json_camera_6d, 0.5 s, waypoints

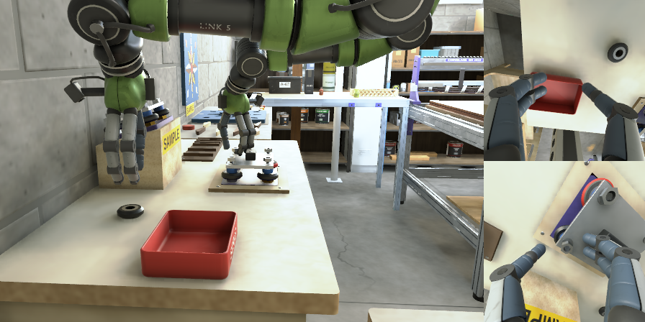R -18 -38 1071, 0 97 25, 59 20 -78, 57, tips 0 -38 145, 12 36 147, -12 37 146. L -167 9 630, 0 97 24, 0 -24 97, 54, tips 0 36 145, 12 -35 146, -12 -35 146. Base. Camera 291, 0 -97 -24
{"right": {"position": [-0.018, -0.038, 1.071], "rotation": [0.807, -0.149, 0.571, 0.590, 0.196, -0.783], "gripper": 0.057, "thumb": [0.000, -0.038, 0.145], "index": [0.012, 0.036, 0.147], "middle": [-0.012, 0.037, 0.146]}, "left": {"position": [-0.167, 0.009, 0.630], "rotation": [-1.000, 0.005, 0.002, 0.000, -0.239, 0.971], "gripper": 0.054, "thumb": [0.000, 0.036, 0.145], "index": [0.012, -0.035, 0.146], "middle": [-0.012, -0.035, 0.146]}, "base": [0.000, 0.000, 0.000]}

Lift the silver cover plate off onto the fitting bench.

{"right": {"position": [-0.013, -0.061, 1.060], "rotation": [0.851, -0.129, 0.509, 0.525, 0.199, -0.827], "gripper": 0.058, "thumb": [0.000, -0.038, 0.145], "index": [0.012, 0.039, 0.146], "middle": [-0.012, 0.037, 0.146]}, "left": {"position": [-0.167, 0.009, 0.630], "rotation": [-1.000, 0.004, 0.002, 0.000, -0.239, 0.971], "gripper": 0.054, "thumb": [0.000, 0.036, 0.145], "index": [0.012, -0.034, 0.147], "middle": [-0.012, -0.034, 0.147]}, "base": [0.001, 0.000, 0.000]}
